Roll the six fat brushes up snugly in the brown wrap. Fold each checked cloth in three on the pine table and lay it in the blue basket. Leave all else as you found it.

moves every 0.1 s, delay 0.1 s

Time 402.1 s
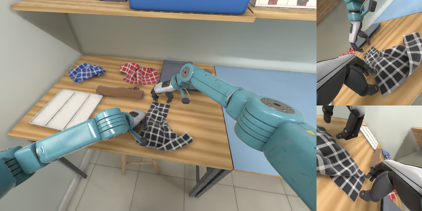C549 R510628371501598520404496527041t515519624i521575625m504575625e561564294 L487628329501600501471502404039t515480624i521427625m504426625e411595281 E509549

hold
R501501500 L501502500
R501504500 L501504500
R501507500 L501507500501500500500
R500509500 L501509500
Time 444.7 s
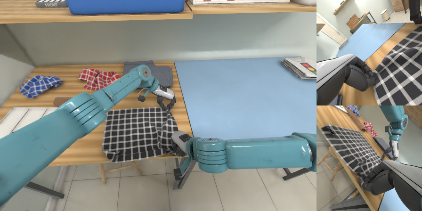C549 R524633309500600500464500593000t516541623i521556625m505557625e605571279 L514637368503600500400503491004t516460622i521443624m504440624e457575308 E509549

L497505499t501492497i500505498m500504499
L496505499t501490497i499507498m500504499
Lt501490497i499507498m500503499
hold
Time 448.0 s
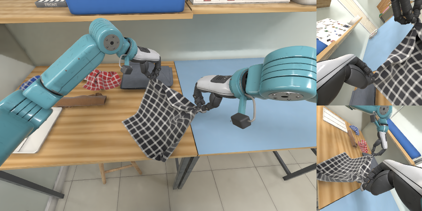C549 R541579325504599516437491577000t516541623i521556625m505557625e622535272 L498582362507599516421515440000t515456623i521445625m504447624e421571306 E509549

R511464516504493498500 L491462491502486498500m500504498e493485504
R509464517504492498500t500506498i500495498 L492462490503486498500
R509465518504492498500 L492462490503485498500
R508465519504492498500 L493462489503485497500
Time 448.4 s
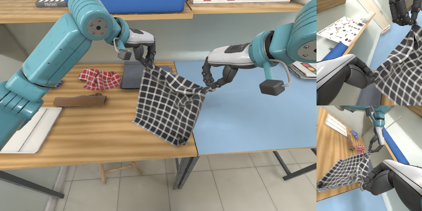C549 R545562333505597523427488568000t516541623i521556625m505557625e622529270 L494564358507597522439521424000t515456623i520445625m504447624e420564308 E509549

R507465520503492498500t500508498i500494498m500497499 L495463489503485497500t503486494
R506467519503493498500t500510497i499493498m500496499 L496465489502486498500
R505470517504494498500t500511496i499491497m500496498 L496469490502487498500
R504476514503495499500t501514495i499489496m500494498 L498475491502490498500
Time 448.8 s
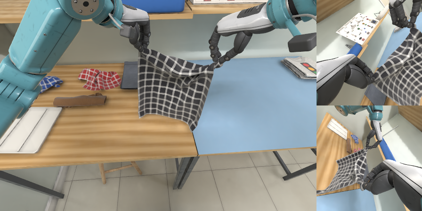C549 R548548341505596528420487559000t516542623i521557625m504556625e620525272 L492550353505596527456527414000t515456623i520445625m504448623e423557311 E509549

R503483510502496499500t500512495i500490496m500495498 L498482494502493499500
R502490506t500510496i500491496m500496498 L499490497501496500500
R501496503501499500500t500505498i500494498m500497499e500496500 L500496499500498500500
hold
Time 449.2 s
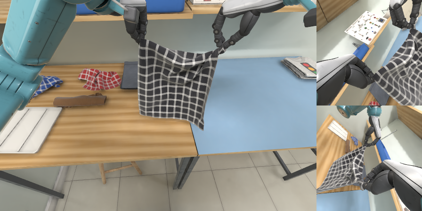C549 R548545344504596529419486556000t517541623i521557625m504556625e618524273 L492546352504596529461528412000t515456623i520445625m504448623e425553312 E509549

hold
hold
hold
hold
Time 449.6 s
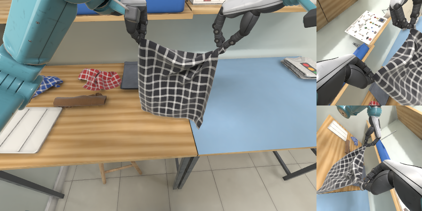C549 R548545344504596529419486556000t516541623i521556625m504556625e618523273 L492546352504596528461528412000t515456623i520445625m504448623e425553312 E509549

hold
hold
hold
hold
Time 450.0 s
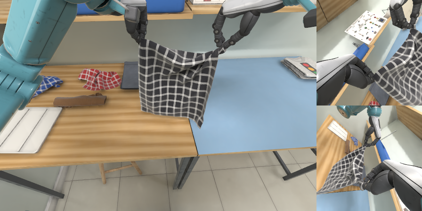C549 R548545344504596529419486556000t516541623i521556625m504556625e618523273 L492546352504596528461528412000t515456623i520445625m504448623e425553312 E509549

hold
hold
hold
hold
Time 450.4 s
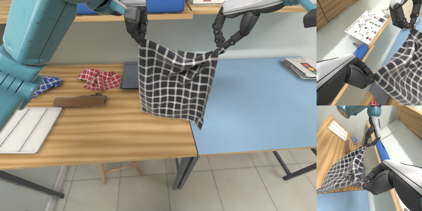C549 R548545344504596529419486556000t516541623i521556625m504556625e618523273 L492546352504596528461528412000t515456623i520445625m504448623e425553312 E509549

hold
hold
hold
hold
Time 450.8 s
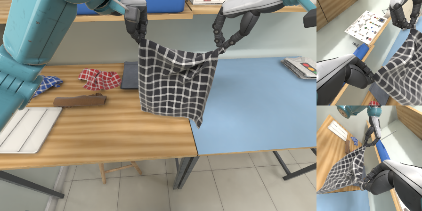C549 R548545344504596529419486556000t516541623i521556625m504556625e618523273 L492546352504596528461528412000t515456623i520445625m504448623e425553312 E509549

hold
hold
hold
hold
hold
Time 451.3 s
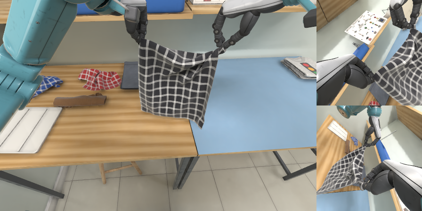C549 R548545344504596529419486556000t516541623i521556625m504556625e618523273 L492546352504596528461528412000t515456623i520445625m504448623e425553312 E509549

hold
hold
hold
hold
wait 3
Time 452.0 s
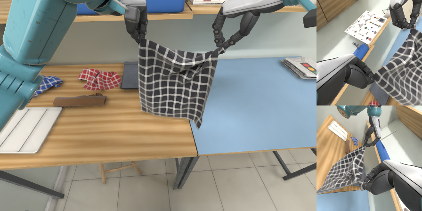C549 R548545344504596529419486556000t516541623i521556625m504556625e618523273 L492546352504596528461528412000t515456623i520445625m504448623e425553312 E509549

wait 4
B500500501
B501502510
B504505526
B506508543
B507510553
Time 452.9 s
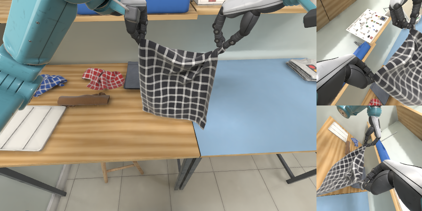C549 R548545344504595529419486556000t517541623i521556625m504556625e618524273 L492546352504596529461528412000t515456623i520445625m504448623e424553312 E509549

B507510555
B506508548
R501500499 B504506534
B502503515
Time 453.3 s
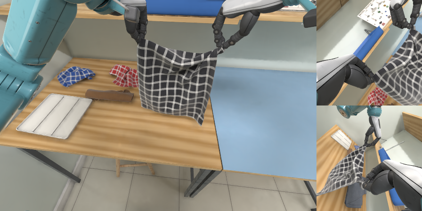C549 R548545344504596529419487556000t517541623i521556625m504556625e619523272 L492546352505596528461528412000t515456623i520445625m504448623e425553312 E509549

hold
hold
hold
hold
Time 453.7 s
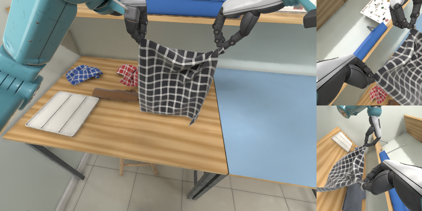C549 R548545344504595529419486556000t517541623i521556625m504556625e618524273 L492546352504596528461528412000t515456623i520445625m504448623e424553312 E509549

hold
hold
hold
hold
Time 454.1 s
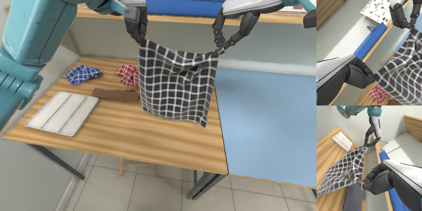C549 R548545344504596529419486556000t517541623i521556625m504556625e618524273 L492546352504596528461528412000t515456623i520445625m504448623e425553312 E509549

hold
R501500502 L500500502501500500500
R501500505501500500500 L500500505
R502500509503499499500 L500500510502500500500
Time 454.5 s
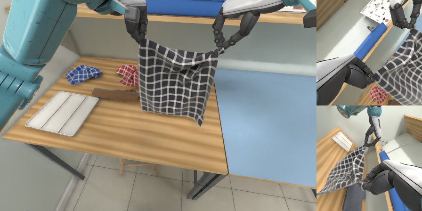C549 R549545344504595529419486556000t517541623i521556625m504556625e618524273 L492546353504596529461529412000t515456623i520445625m504448623e424554312 E509549

R503500513504499499500 L500499514504500499500
R504500516504499499500 L500499516505500499500
R504500517504499498500 L500499517505500499500
R504500518505498498500 L500499519505500499500
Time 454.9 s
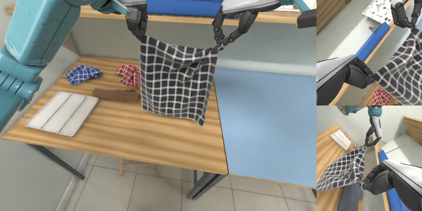C549 R550545350505594535417485554000t517541623i521556625m504556625e617525275 L492545359505594534461534414000t515456623i520445625m504448623e424554312 E509549

R504500518505498499500 L500499519505500499500
R504501516504499499500 L501499517505500499500
R503501514504499499500 L501500514504500500500
R502500511503499499500 L500500510503500500500
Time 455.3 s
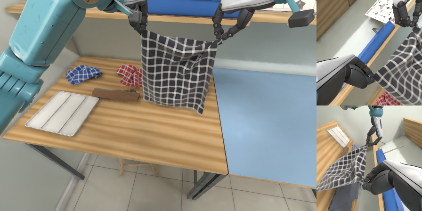C549 R551545357506591540416483551000t517541623i521556625m504556625e615526277 L492545367506591541462540417000t514456623i520445625m504448623e424555312 E509549

R502500507502500499500 L500499507502500499500
R501500503
L500500501
hold
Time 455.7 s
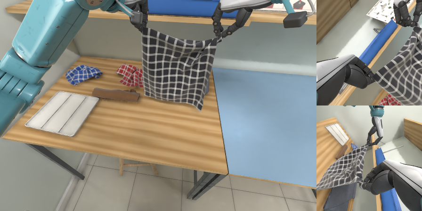C549 R552545360507590543416482551000t517541623i521556625m504556625e614527277 L492545369507590543462542417000t514456623i520445625m504448623e424556312 E509549

hold
hold
hold
hold
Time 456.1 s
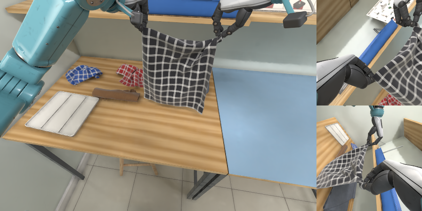C549 R552545360507590543416482551000t517541623i521556625m504556625e615527277 L492545370507590543462542418000t514456623i520445625m504448623e424556312 E509549

hold
hold
hold
hold
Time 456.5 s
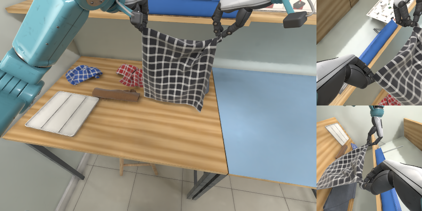C549 R552545360507590543416482551000t517541623i521556625m504556625e614527277 L492545369507590543462542418000t514456623i520445625m504448623e424556312 E509549

hold
hold
hold
hold
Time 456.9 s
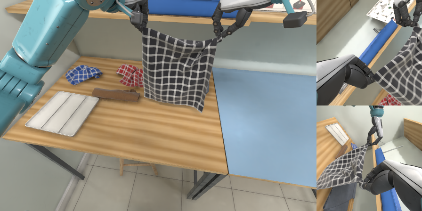C549 R552545360507590543416482551000t517541623i521556625m504556625e615527277 L492545369507590543462542418000t514456623i520445625m504448623e424556312 E509549

hold
hold
hold
hold
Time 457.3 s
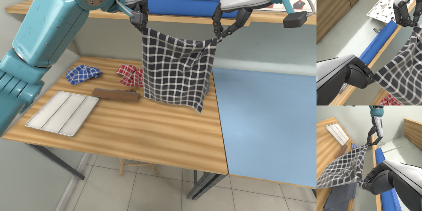C549 R552545360507590543416482551000t517541623i521556625m504556625e615527277 L492545369507590543462542418000t514456623i520445625m504448623e424556312 E509549

hold
hold
hold
hold
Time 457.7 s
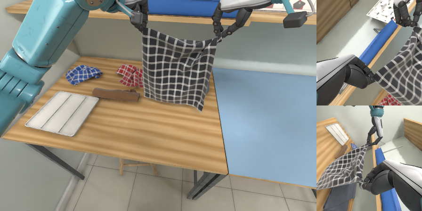C549 R552545360507590543416482551000t517541623i521556625m504556625e615527277 L492545369507590543462542418000t514456623i520445625m504448623e424556312 E509549

hold
hold
hold
hold
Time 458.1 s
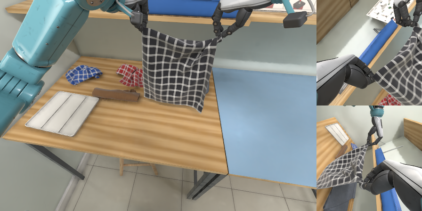C549 R552545360507590543416482551000t517541623i521556625m504556625e614527277 L492545369507590543462542418000t514456623i520445625m504448623e424556312 E509549

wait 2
R500500501500499500500 L500500501501500500500
R501501502501498499500 L500502502
R502502503502496498500 L501504504502500500500
R503503505502495497500 L501505505502500500500
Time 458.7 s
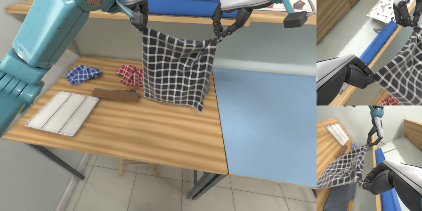C549 R553545361507589544414483548000t517541623i521556625m504556625e614527278 L492546370507589544462543418000t514456623i520445625m504448623e424557311 E509549

R503503506502494496500 L501506506503500500500
R502503506502494496500 L501506507503500499500
R503503506503494496500 L501507507503500499500
R504504507503493496500 L501507507503500500500
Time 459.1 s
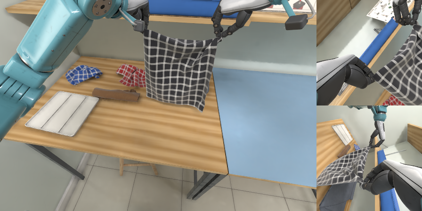C549 R554547364508587548409487539000t517541623i521556625m504556625e613529279 L493548373508588548462547420000t514456623i520445625m504448623e423559311 E509549

R504504507503493496500 L501507507504500500500
R504504507503494496500 L501507507504500499500
R503504506502494495500 L501507507504500499500
R503504506502493495500e496499503 L501506507503500500500
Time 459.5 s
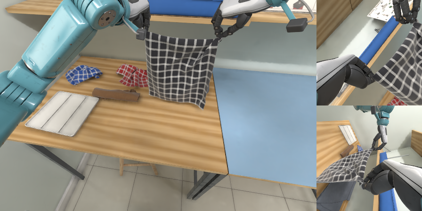C549 R555548367508585552405490531000t517541623i521556625m504556625e612530280 L493551376508585552463551422000t514456623i520445625m504448623e423562310 E509549

R503503506502494496500 L501506506503499500500
R503502505502495497500 L501506505503500499500
R503502504502496498500 L501504504502500499500
R501502503501497498500 L500502503
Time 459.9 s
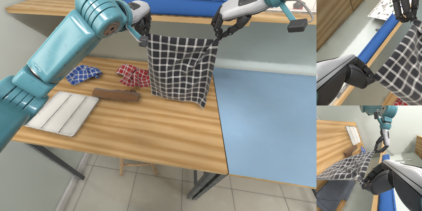C549 R556549369508583555403495522000t517541623i521556625m504556625e611530281 L494553379509583556463554425000t514456623i520445625m504448623e423564309 E509549

R501501501
hold
hold
L500500500
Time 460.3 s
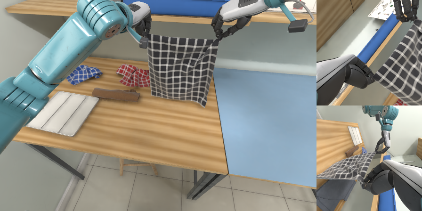C549 R557550369508583555402496521000t517541623i521556625m504556625e611530282 L494554379509583556464555425000t514456623i520445625m504448623e423564309 E509549

hold
hold
hold
hold
